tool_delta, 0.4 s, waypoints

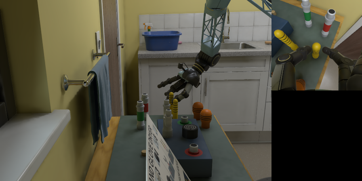R 167 457 1348, -68 68 -25, -35 0 94, 31, tips 0 -28 176, 30 125 157, 0 27 178, -30 121 161. Camera 577, -1 29 96, 100 3 0

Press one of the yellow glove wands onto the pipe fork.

R500501503500500500489t500506500i500500500m500495500r500504496
